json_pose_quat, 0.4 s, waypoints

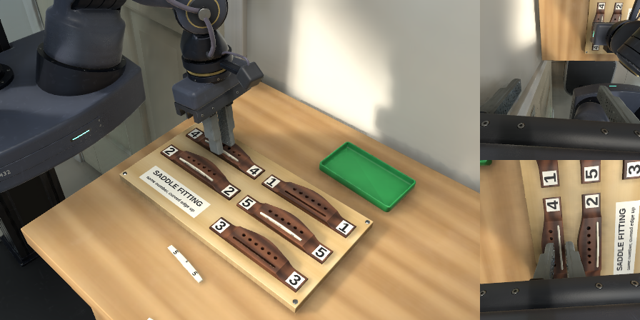R 409 186 862, 15 1 -99, 8 -100 0, 15. L 315 317 1130, 0 0 -100, 0 -100 0, 110. Camera 847 -191 1383, -52 49 -70, 69 72 0
{"right": {"position": [0.409, 0.186, 0.862], "rotation": [0.003, -0.996, -0.038, -0.077], "gripper": 0.015}, "left": {"position": [0.315, 0.317, 1.130], "rotation": [0.001, 1.000, 0.000, -0.001], "gripper": 0.110}}

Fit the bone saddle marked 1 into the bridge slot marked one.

{"right": {"position": [0.409, 0.186, 0.855], "gripper": 0.016}, "left": {"position": [0.314, 0.317, 1.130], "rotation": [0.000, 1.000, 0.000, 0.000]}}
